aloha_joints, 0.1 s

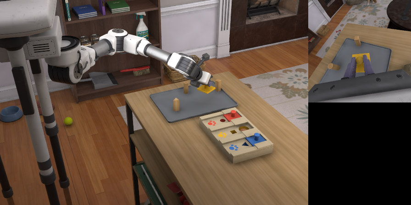R joints -59 86 96 110 142 90 -97, 824 140 101, 53 50 -68, 68 -73 0, 21. Torso joints 633. Base. Camera 374 -1357 966, 12 84 -53, 99 -16 -4
[-1.025, 1.507, 1.680, 1.922, 2.481, 1.577, -1.684, 0.19, 0.633, 0.000, 0.000, 0.000]

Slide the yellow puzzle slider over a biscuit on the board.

[-0.959, 1.503, 1.676, 1.959, 2.484, 1.602, -1.695, 0.17, 0.633, 0.000, 0.000, 0.000]
